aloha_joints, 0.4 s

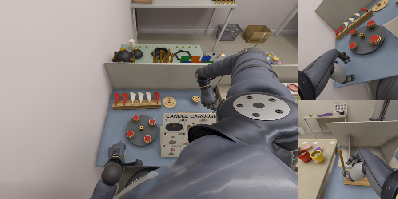R joints 61 66 -120 56 111 -88 -134, 205 -612 908, -47 -40 -78, -65 76 0, 12, tips 15 27 124, 15 66 125, 6 44 74, -10 40 66, -22 39 60. L joints -9 15 -51 109 -17 -60 33, 308 -13 849, 0 0 -100, -91 42 0, 44, tips 15 -17 125, 24 -76 126, 6 -76 125, -10 -40 66, -22 -39 59. Torso joints 875. Base. Head -35 55. Camera 109 -42 1575, 46 -33 -82, -58 -81 0
[-0.157, 0.255, -0.899, 1.900, -0.302, -1.039, 0.578, 0.46, 0.015, -0.017, 0.125, 0.024, -0.076, 0.126, 0.006, -0.076, 0.125, -0.010, -0.040, 0.066, -0.022, -0.039, 0.059, 1.061, 1.149, -2.097, 0.976, 1.933, -1.538, -2.335, 0.13, 0.015, 0.027, 0.124, 0.015, 0.066, 0.125, 0.006, 0.044, 0.074, -0.010, 0.040, 0.066, -0.022, 0.039, 0.060, 0.875, 0.000, 0.000, 0.000, -0.619, 0.966]

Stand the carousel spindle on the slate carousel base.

[-0.157, 0.255, -0.899, 1.900, -0.302, -1.039, 0.578, 0.47, 0.015, -0.017, 0.125, 0.024, -0.076, 0.126, 0.006, -0.077, 0.125, -0.010, -0.040, 0.066, -0.021, -0.039, 0.060, 1.009, 1.127, -2.090, 0.922, 1.951, -1.511, -2.372, 0.13, 0.015, 0.027, 0.124, 0.015, 0.067, 0.125, 0.006, 0.044, 0.074, -0.010, 0.040, 0.066, -0.021, 0.039, 0.060, 0.875, 0.000, 0.000, 0.000, -0.617, 0.966]
